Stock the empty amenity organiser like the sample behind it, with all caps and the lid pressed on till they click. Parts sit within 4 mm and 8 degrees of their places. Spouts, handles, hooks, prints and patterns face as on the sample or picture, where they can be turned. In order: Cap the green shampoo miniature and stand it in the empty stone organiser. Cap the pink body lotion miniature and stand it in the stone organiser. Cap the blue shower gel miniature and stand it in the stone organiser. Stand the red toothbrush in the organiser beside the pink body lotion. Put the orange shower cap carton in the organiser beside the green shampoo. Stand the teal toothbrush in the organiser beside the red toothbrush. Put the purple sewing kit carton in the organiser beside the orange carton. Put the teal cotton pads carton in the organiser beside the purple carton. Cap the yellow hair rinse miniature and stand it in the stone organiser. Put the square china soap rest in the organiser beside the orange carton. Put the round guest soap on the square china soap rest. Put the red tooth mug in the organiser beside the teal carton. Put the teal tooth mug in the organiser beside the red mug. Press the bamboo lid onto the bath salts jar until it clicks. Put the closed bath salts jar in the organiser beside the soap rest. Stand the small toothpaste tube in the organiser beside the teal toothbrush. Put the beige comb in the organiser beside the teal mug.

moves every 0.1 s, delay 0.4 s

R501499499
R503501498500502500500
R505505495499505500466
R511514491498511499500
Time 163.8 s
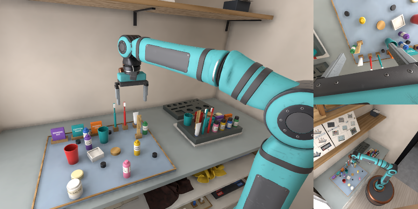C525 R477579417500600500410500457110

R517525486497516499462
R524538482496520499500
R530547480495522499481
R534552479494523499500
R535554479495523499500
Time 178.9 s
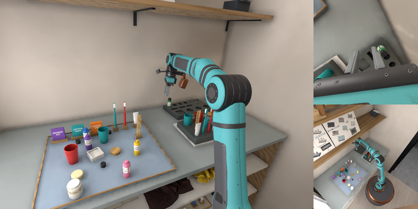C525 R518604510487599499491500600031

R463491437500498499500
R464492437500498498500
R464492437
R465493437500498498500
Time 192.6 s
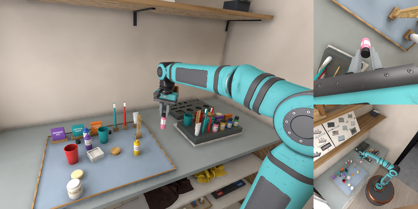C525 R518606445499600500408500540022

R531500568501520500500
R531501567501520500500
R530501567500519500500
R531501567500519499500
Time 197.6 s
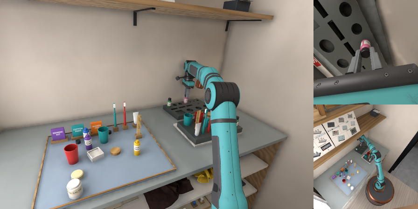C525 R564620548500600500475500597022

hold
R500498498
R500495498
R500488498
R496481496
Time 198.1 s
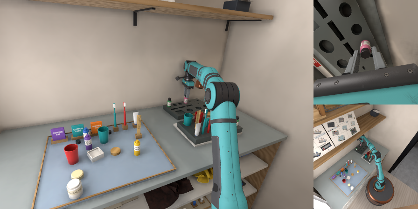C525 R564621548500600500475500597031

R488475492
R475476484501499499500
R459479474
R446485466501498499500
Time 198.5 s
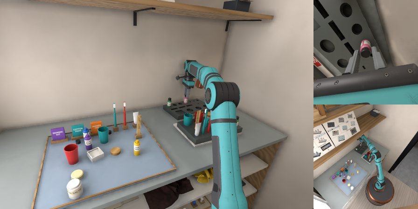C525 R564619548500600500475500597031

R439490461500497499500
R437494460500497499500
R436497459500497499500
R436497459500497499500
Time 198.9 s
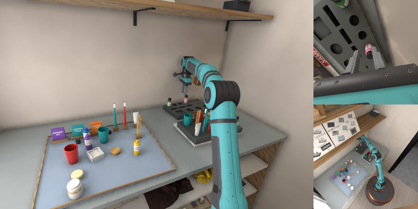C525 R553612541500600501474499596031

R436498458500496499500
R436498459500495499500
R436498458501494499500
R436497458501494499500
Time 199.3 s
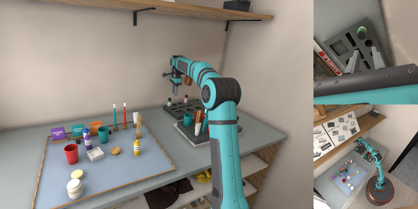C525 R533611528502600501471500596031

R437497458500493499500
R438497458500492499500
R438498458500491499500
R438497457501491499500
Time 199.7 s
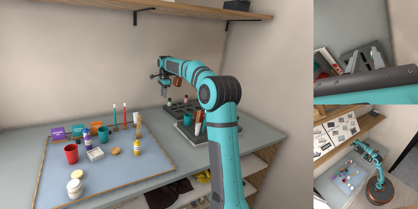C525 R515611517503600502466500594031

R438497457501491499500
R438497457501490499500
R438498457500489499500
R439497456500489499500
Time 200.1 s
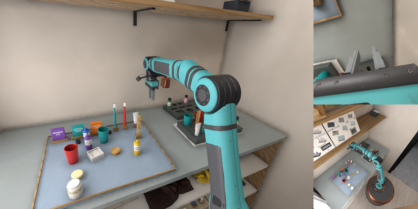C525 R492610501505600503456500590031

R440497456500488499500
R440497455501488499506
R440497455501487500500
R441497454501487500500
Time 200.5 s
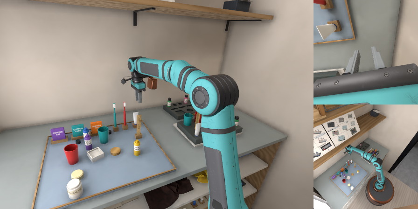C525 R472610487506600504446500584031

R442496453501486500500
R444496452501486499500
R445495450501485499500
R447494447501485499500
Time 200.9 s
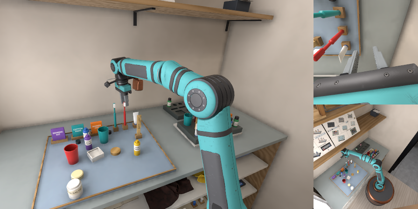C525 R455609474507600506436500577037

R450493445501484500500
R453492442501484500500
R456491441500484500500
R458495440500484500500
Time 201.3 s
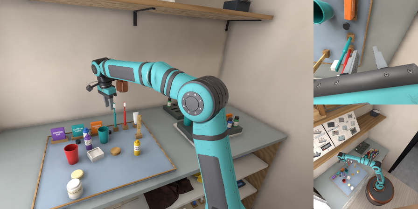C525 R435608456507599509423500564037

R461503440500484500500
R465516445501485500500
R472532454501488500500
R480542467501491500500
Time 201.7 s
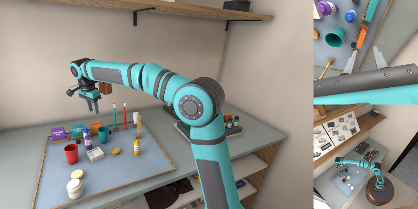C525 R420606437506599511413500549037

R489545480500495500500
R495538490
R499528496
R500518498
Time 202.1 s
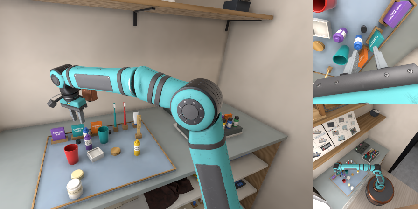C525 R410614421505599514407500536037

R501509499
hold
hold
hold
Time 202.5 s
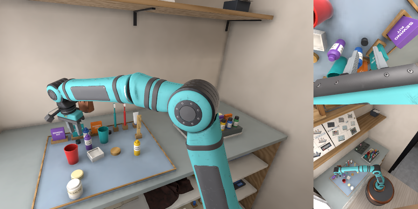C525 R408625418505599513406500534037

hold
hold
R502498500
R503498501
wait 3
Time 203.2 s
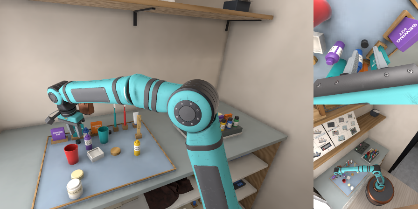C525 R408627418505599513406500534037

R502502499500499500500
R502507498
R502515498
R501521498
R501523499
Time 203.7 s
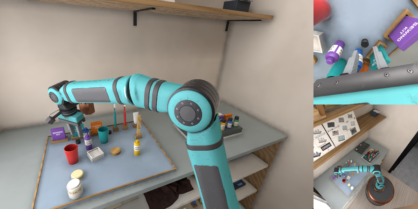C525 R409627419505599513406500534037

R501521500
R501515500
R501510500
hold
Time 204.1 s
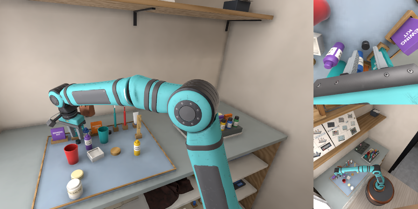C525 R409632418505599513406500533037

hold
hold
R501499499500500500463
hold
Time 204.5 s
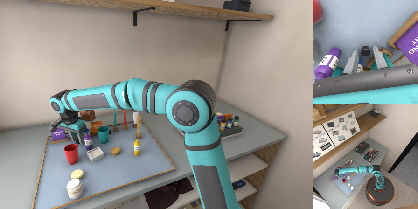C525 R409637418505599513406500533037

hold
hold
R501497500
R501492500
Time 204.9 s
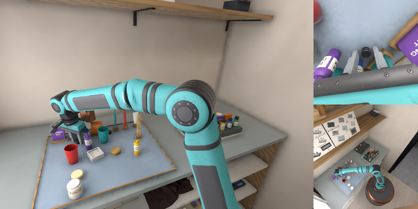C525 R409638418505599513406500533025

R501484499500498501500
R499472497500493501500
R497463494500486500500
R495456493500481500500
R497455493500478500500
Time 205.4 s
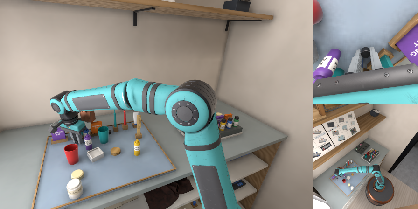C525 R409637418505599513406500533022

R504456497500477500500
R512460502500476500500
R520470508500476500500
R524480512500476501500
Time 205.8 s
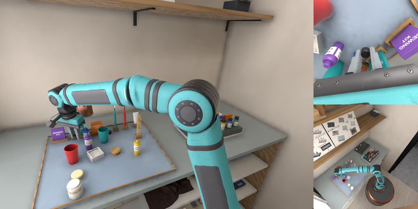C525 R408626417503599514402500519022

R524490513500477501500
R520496512500477500500
R516501510501478500500
R513505509501479500500
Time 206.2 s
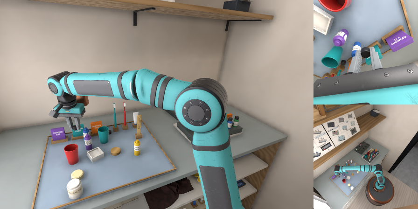C525 R411614418499599514400500492022

R508507506500485500500
R505508503500491500500
hold
R502503500
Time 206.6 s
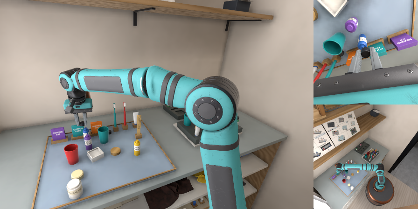C525 R417613422495599513406500467022

hold
hold
R501502500
R500506500
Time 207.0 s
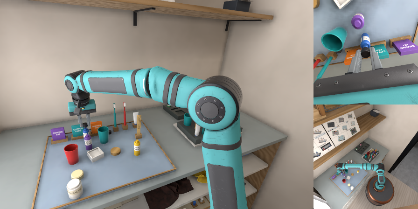C525 R418616423494599513410500457022

R500509500
R501510499
R501509499
R501510499
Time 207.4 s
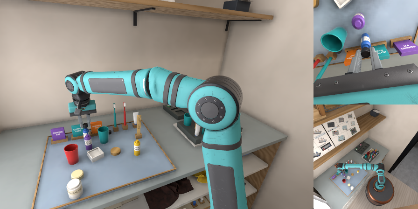C525 R418617423494599513410500457022

R501508500
R501509500
R501510500
hold
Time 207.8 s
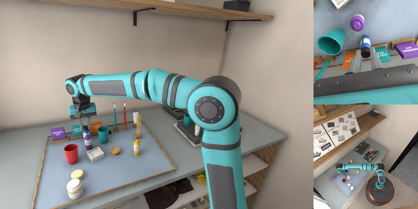C525 R418620423494599513410500457022

hold
R501502501
R501493501
R502478501
R503461503500499500500
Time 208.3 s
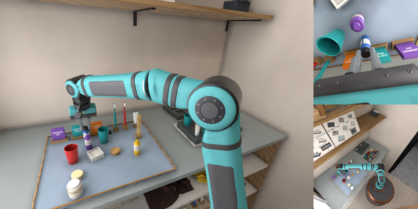C525 R418620423493599513410500457022

R508443507500498500500
R512436515500496500500
R520440527500492500500
R528449538500489501500
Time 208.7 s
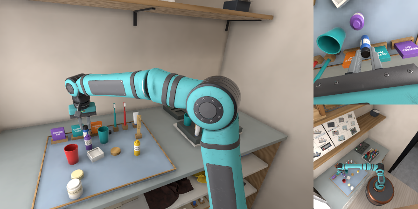C525 R418616424494599513410500457022

R536465549500487501500
R541479555500485501500
R544490557501484500500
R546495557501484500500
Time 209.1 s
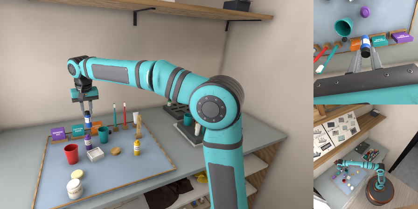C525 R423597431493599512413500450022

R548497556501485500500
R550498555501485500500
R552498554500485500500
R553497552500485500500
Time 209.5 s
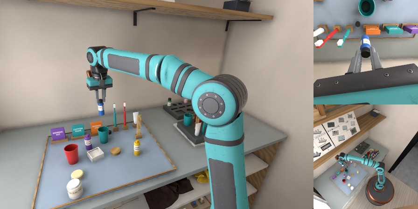C525 R434592447491599510422499438022

R555496550500485500500
R556496548501485500500
R558495546501484500500
R559495545501483500500
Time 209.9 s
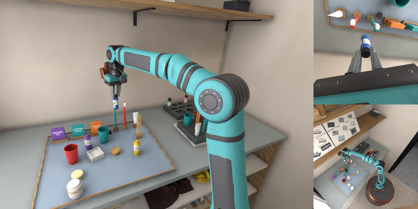C525 R452592467489599509435499424022

R560495543500482500500
R561495542500481500500
R561494541501480499500
R562494540501480499500
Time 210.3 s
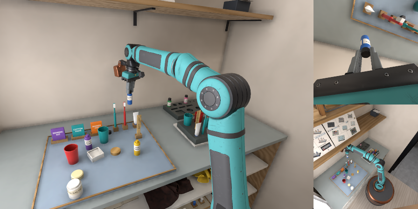C525 R469591483487599507450499414022

R562493540501480499500
R562492539500480500500
R562491540500481500500
R561491540500482500500
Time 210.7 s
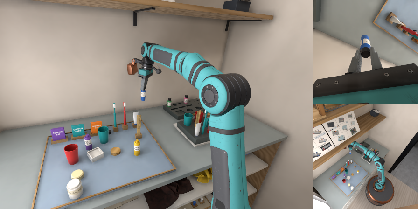C525 R488589497486599504470500405022

R561490540500483500500
R560490541500484500500
R560493541500485500500
R558501540500486499500
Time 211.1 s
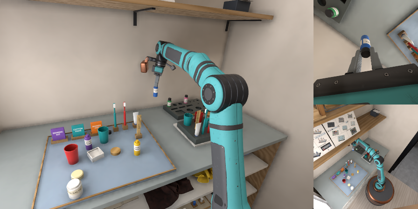C525 R506587509485599501489500401022

R553517536500488499500
R545533531500490499500
R533548523500492500500
R522555515
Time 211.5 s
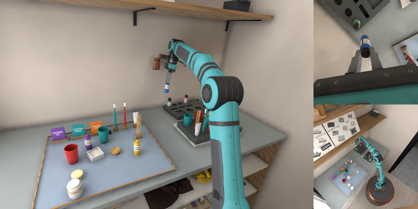C525 R525585523484599498507500400022

R512552507501497500500
R506544502
R502532500
R500523499
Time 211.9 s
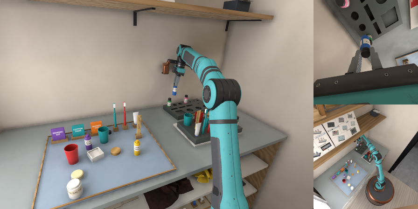C525 R539596534485599496518499402022

R500512499
hold
hold
hold
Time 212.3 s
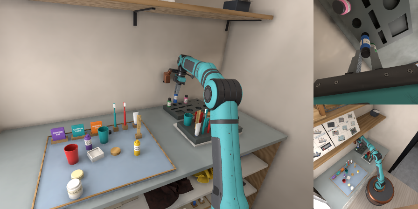C525 R541611535485599497520500402022

R499499499
hold
R497499499
R497499498
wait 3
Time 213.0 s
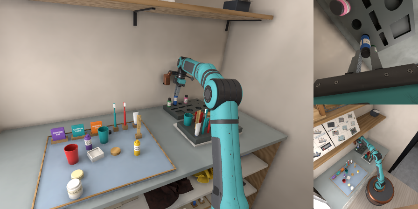C525 R541613535485599497520500402022

hold
R500501499500499499500
R500503499
R500506498500499498500
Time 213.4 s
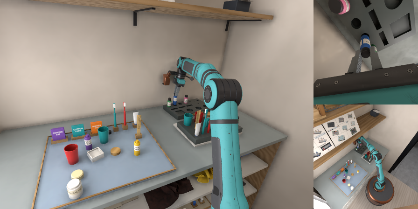C525 R541613535485599497520500402022

R500506498
R500506498
R499506499
R499505499
R499505499
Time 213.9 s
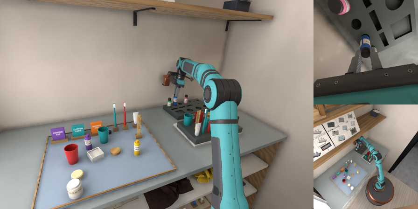C525 R541615535486599497521499402022

R500505499
R500505499
R500505499
R499505499
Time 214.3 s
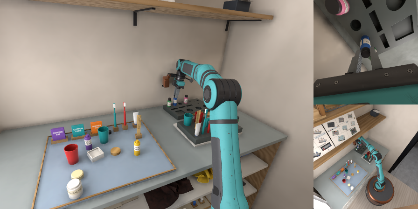C525 R541617535487599496521499402022

R499504498
hold
hold
hold
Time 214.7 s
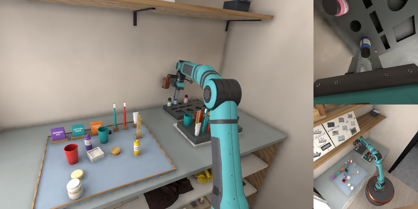C525 R541619535487599496521499402022

R500498499
hold
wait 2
R499499499500500500510
R499499499500500500509
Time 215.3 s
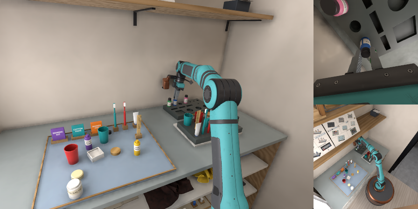C525 R541620535487599497521500402022

hold
hold
R500498498
R500493498
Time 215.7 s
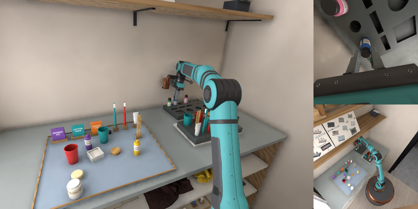C525 R541620535487599496521499402032

R500486498
R496473496
R491460491
R480455480500499499500
R469457468
R459467457501498498500
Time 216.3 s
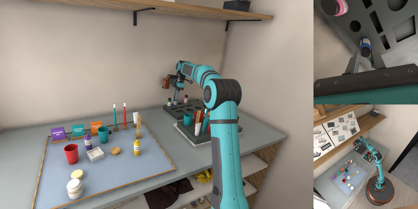C525 R541619535487599496521499402031

R452475451501497498500
R449481448501496498500
R448484448500496498500
R448486449500495498500
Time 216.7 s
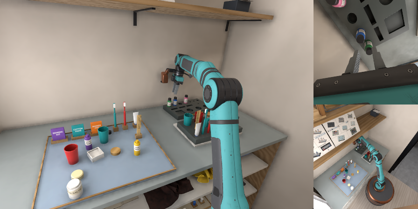C525 R535605529488599496522499402031

R448486449500495498500
R447485448501495498500
R448485448501495497497
R448485448501495497500
